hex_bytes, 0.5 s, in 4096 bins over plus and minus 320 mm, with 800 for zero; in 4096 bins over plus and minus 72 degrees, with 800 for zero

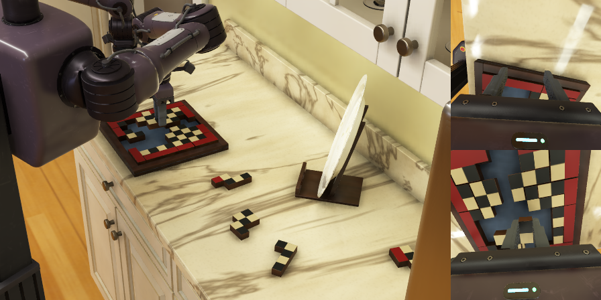R -176 1017 1683, 0 100 0, 39 0 -92, 22. L -280 1017 1828, 0 100 -1, 81 0 59, 62. Base. Camera 1096, 0 55 83, 100 0 0

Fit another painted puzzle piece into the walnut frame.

7FC8007FE801801800E4E8007FB7FE8007FF8006FA81D86389E
